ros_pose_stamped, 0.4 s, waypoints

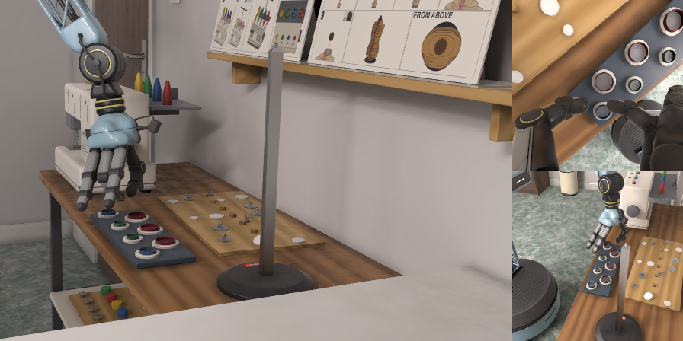R 692 120 56, 15 -16 -98, -58 -81 5, 28, tips 0 -26 158, 30 120 161, 0 25 161, -30 120 161. Camera 507 -1286 418, 31 93 -21, 95 -31 4
pose: {position: {x: 0.6920, y: 0.1204, z: 0.0555}, orientation: {x: 0.948, y: -0.301, z: 0.094, w: 0.054}}
gripper: {position: 0.0277}
thumb: {thumb_x: 0.0000, thumb_y: -0.0264, thumb_z: 0.1578}
index: {index_x: 0.0303, index_y: 0.1204, index_z: 0.1609}
middle: {middle_x: 0.0000, middle_y: 0.0246, middle_z: 0.1607}
ring: {ring_x: -0.0303, ring_y: 0.1204, ring_z: 0.1609}

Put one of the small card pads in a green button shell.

pose: {position: {x: 0.8319, y: 0.0960, z: 0.0464}, orientation: {x: 0.990, y: -0.141, z: 0.026, w: 0.009}}
gripper: {position: 0.0273}
thumb: {thumb_x: 0.0000, thumb_y: -0.0261, thumb_z: 0.1579}
index: {index_x: 0.0303, index_y: 0.1252, index_z: 0.1567}
middle: {middle_x: 0.0000, middle_y: 0.0245, middle_z: 0.1597}
ring: {ring_x: -0.0303, ring_y: 0.1251, ring_z: 0.1567}
